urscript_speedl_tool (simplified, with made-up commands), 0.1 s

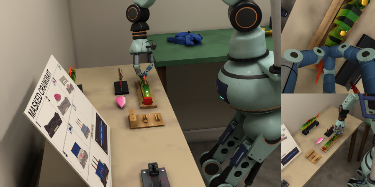R -20 504 1439, 2 96 -28, -99 -1 -11, 0, tips 0 -4 143, 6 4 140, -5 5 140. Base. Camera 1398, -2 38 93, 100 6 0

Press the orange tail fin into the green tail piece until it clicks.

speedl(in_tool([0.002, 0.000, -0.050, 0.00, 0.00, 0.00]), a=5)
rq_move(249)
set_thumb([0.000, 0.000, 0.000])
set_index([0.000, 0.000, 0.000])
set_middle([0.000, 0.000, 0.000])
set_base([0.000, 0.000, 0.00])
